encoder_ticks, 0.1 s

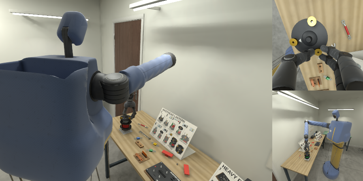R joints 103 27 -129 106 -55 2 -135, 716 -144 1029, 0 0 -100, 51 -86 0, 14, tips 0 -20 176, 15 18 178, -15 16 178. Torso joints 934. Base. Camera -627 -501 1780, 92 21 -32, 23 -97 3
3220,2358,578,3259,1419,2071,515,14,0,-20,176,15,18,178,-15,16,178,934,0,0,2048

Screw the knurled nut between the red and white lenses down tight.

3197,2375,617,3256,1385,2059,730,0,0,-12,173,15,14,176,-15,12,176,933,0,0,2048
